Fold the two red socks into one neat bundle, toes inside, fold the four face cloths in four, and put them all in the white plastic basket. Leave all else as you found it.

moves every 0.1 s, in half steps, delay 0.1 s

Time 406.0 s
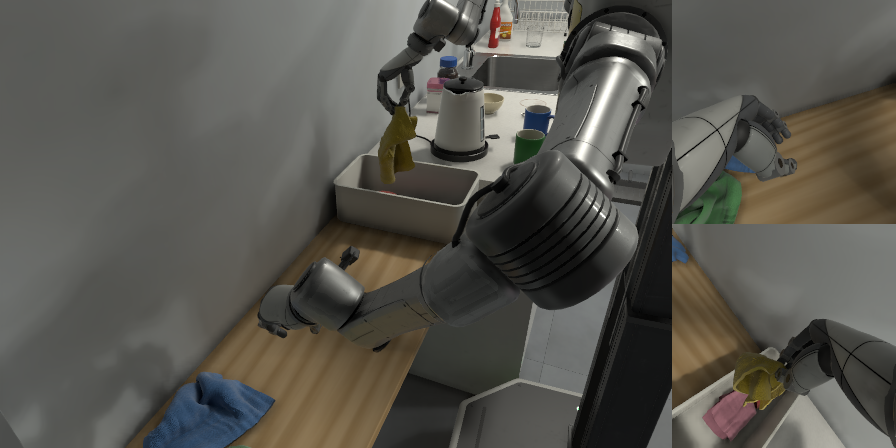C533 R531617568508600500400508504000t518548631i523566635m506562634r489558631e608520622 L475657418518591538590500457033t515474634i525424635m507424635r489424631e541561339

R483470468501488503500t502523488 L509496509516512491500
R484472464500488504500t502523488 L510496508515512490500
R482474458498486504500t502523488 L510494508515514490500
R479476454498486504500t502523488 L509496509515514490500
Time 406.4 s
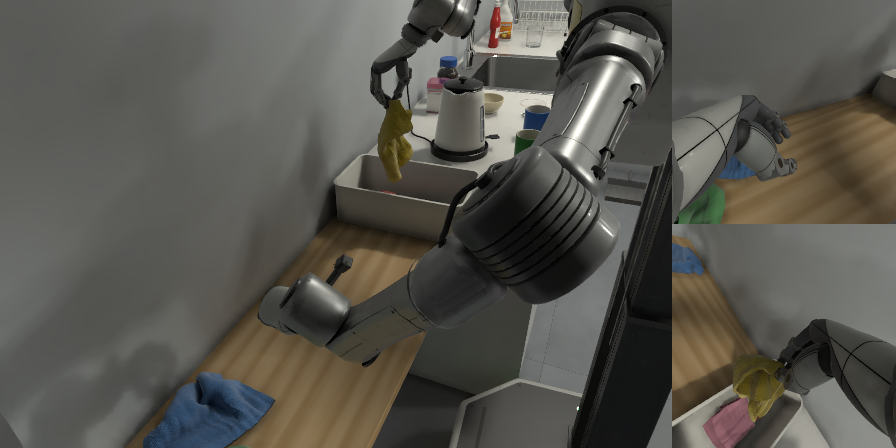C533 R526610559506600501400506495000t518548631i523566635m506562634r489558631e602515618 L477656419529584547585500448033t515474634i525424635m507424635r489424631e536560342

R477478451500486504500t502523488e456480476 L509496509515514490500
R476478448500484504500t502523488 L509496509515514490500
R477478446500484504500t502523488 L508496511515514490500
R478480445498486504500t502523489 L509496512513512489500
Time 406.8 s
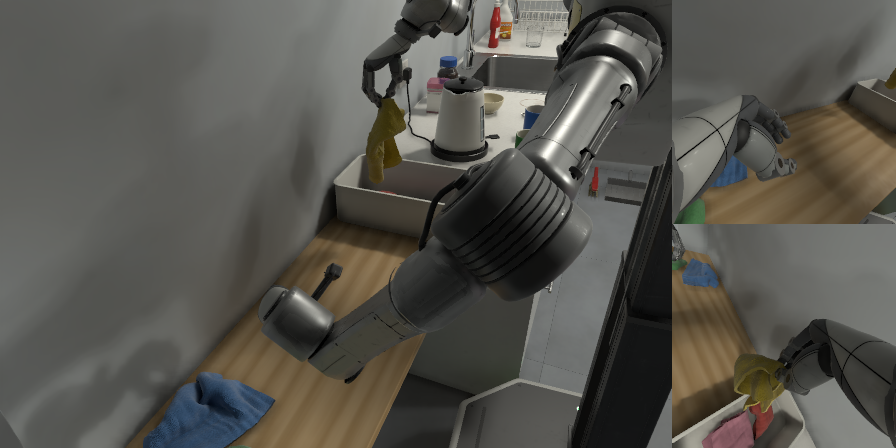C533 R521605549504600501401504484000t518548631i523566635m506561634r489558631e593512614 L479655421540576552579500439033t515474634i525424635m507424635r489424631e533563344

R479484443498486504500t502523489 L511496513512512491500
R481486444498486504500t502523488 L509496512512512491500
R480488446498488504500t502523488i499479492 L509498512511512492500
R480490446498488504500t502523488m500491496e455490466 L508496514509510491500
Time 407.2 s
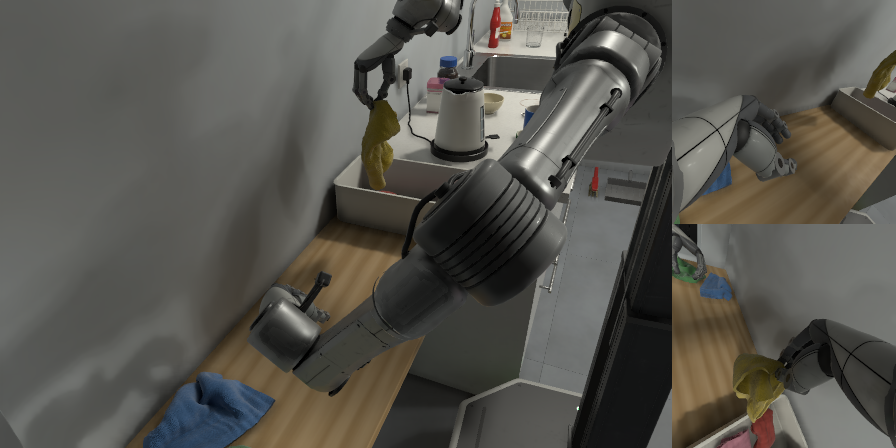C533 R515602537502600501404502474000t518548631i523566635m506562635r489558631e584511608 L481655424550567554573500432033t515474634i525424635m507424635r489424631e529567347

R481492446499490502500t502523488e454490463 L507496513508508493500
R483492447499492502500t502523488e456492464 L508498511507508492500
R485492448500492500500t502523488m499490496e457496465 L509496512507508492500
R482492449499490502500t502523488e458496463 L508496514508508493500
